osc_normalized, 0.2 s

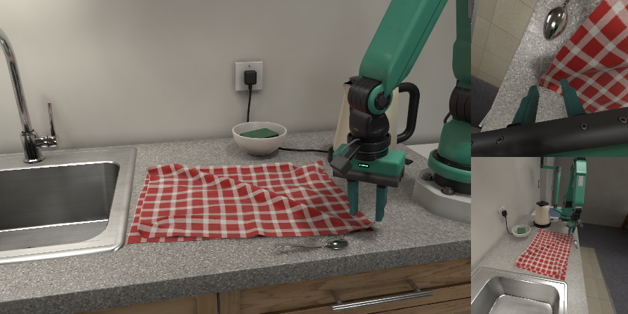R 134 206 38, -7 -11 -99, 100 0 -7, 36. Camera -6 842 400, 52 -76 -38, -83 -56 -1

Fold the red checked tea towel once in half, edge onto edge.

[0.157, 0.102, 0.125, 0.028, 0.011, 0.127, 0.30]
